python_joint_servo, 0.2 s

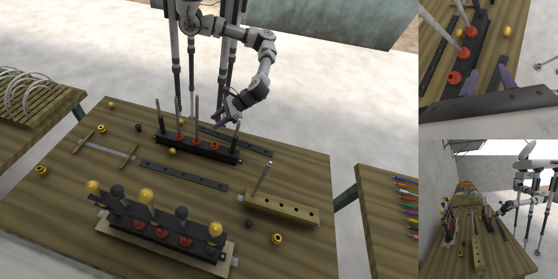R joints -104 82 94 104 58 72 71, 612 246 914, 29 -63 -72, -90 -44 2, 46. Torso joints 664. Base. Camera 1213 374 1556, -61 -15 -78, -30 95 5
arm.servo_j([-1.815, 1.431, 1.637, 1.817, 1.007, 1.249, 1.237])
arm.gripper.move(0.046)
torso.move(0.664)
base.move(0.000, 0.000, 0.000)

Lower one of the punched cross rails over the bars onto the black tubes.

arm.servo_j([-1.738, 1.432, 1.620, 1.647, 0.970, 1.428, 1.444])
